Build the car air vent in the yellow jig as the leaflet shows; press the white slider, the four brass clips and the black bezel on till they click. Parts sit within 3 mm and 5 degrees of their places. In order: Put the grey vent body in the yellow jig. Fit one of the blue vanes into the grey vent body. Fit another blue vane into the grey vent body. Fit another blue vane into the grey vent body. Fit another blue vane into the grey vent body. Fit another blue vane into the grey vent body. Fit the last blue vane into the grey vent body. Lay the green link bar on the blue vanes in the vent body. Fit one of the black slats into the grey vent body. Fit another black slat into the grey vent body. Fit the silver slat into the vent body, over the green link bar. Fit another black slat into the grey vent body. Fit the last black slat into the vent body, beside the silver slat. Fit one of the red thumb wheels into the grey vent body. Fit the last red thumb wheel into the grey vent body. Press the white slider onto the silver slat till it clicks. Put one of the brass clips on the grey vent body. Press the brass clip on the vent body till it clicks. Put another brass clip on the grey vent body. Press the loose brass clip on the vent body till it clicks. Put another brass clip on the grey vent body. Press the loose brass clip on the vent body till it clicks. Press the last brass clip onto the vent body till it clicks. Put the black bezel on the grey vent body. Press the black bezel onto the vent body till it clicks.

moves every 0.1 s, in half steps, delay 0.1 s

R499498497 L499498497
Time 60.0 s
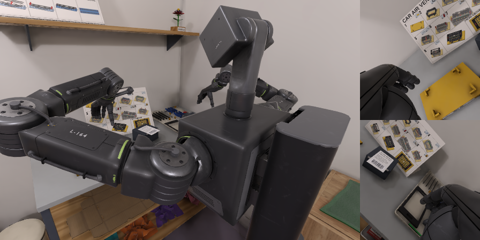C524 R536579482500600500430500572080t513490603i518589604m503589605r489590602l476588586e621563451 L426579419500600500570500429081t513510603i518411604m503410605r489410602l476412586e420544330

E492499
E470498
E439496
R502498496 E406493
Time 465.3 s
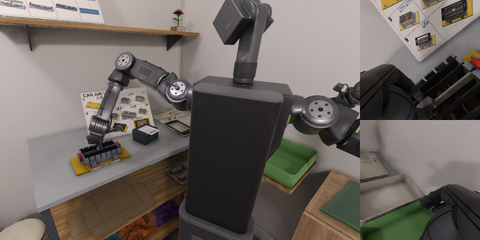C524 R636570423449585511523502597080t513490603i518589604m503590605r489590602l476588586e660568330 L400630446496600506565508425002t514470604i514450605m506462553r491464547l482465543e442530459

Lt501488496i502512496
Li502512496
hold
hold
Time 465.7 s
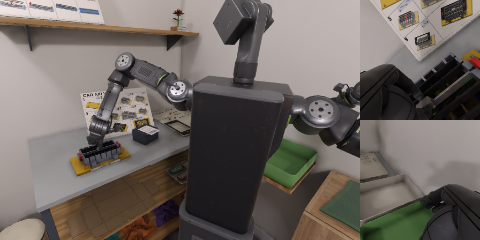C524 R636570423449585511523502597080t513490603i518589604m503590605r489590602l476588586e660568330 L401630446496600506565508425001t513470604i514450605m506462553r491464547l482465543e442530459

L500500500
hold
hold
hold
L500500500
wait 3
Lt501492497i501509497
L498502499t500498499i500503499
L499504497t500501500i500499500
L499504497t500501500i500498500
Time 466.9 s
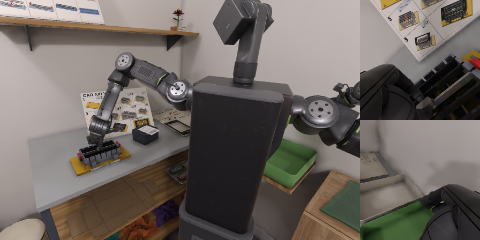C524 R636570423449585511523502597080t513490603i518589604m503590605r489590602l476588586e660568329 L400630446496600506565508425002t513471604i513450605m506462553r491464547l482465543e442530459

Lt500502500i500498500
Lt500503500i500498500
Lt500506500i500496500m500500502r500500501l500500501
Lt500507501m500502503r500501503
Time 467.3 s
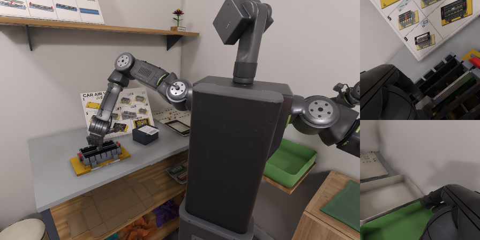C524 R636570423449585511524502597080t513490603i518589604m503590605r489590602l476588586e660568329 L400631446496600506565507425005t513472604i513448605m506462553r491464547l482465543e442531459

Lt499507501i499497500m500501506r500502506l500502504
Lt499508501m500500504r500501504l500501503
Lt499508501m500500502l501501505
Lt499509501i499497500m500500502r500500502
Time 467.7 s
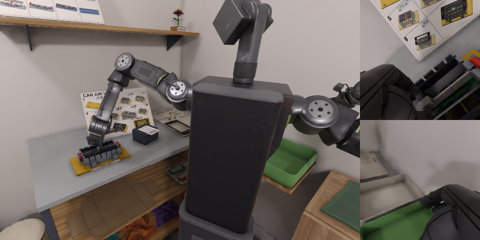C524 R636570423449585511524502597080t513490603i518589604m503590605r489590602l476588586e660568330 L400630446496600506565508425006t513473603i513446605m506463558r492465552l482466546e442531459

L501498498t499510501l501501502
L501482498t499510502l500500501
L501468498t499510502i499497501m500500502r500500502l500500501
L501460498t499509502l500500501
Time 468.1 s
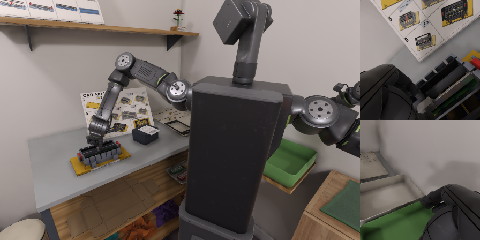C524 R636570423449585511524502597080t513490603i518589604m503590605r489590602l476588586e660568330 L400629446496600506565507425012t513478604i512444605m506463560r492466553l482467549e442530459

L501462498t500503501i500501500m500500502
L501472498t500496500r500501501
Lt501493499
hold
